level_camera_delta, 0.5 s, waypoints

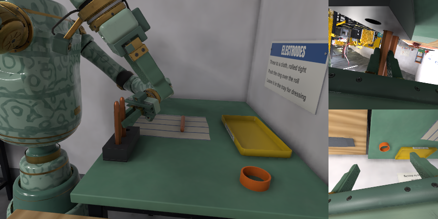R -18 68 378, 55 82 19, -32 0 95, 110. L -121 237 617, -56 35 -75, 80 1 -60, 16. Base. Camera 1184, 1 30 95, 100 -3 0

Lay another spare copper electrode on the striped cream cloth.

R500500500 L501464500500500500484 B500500500
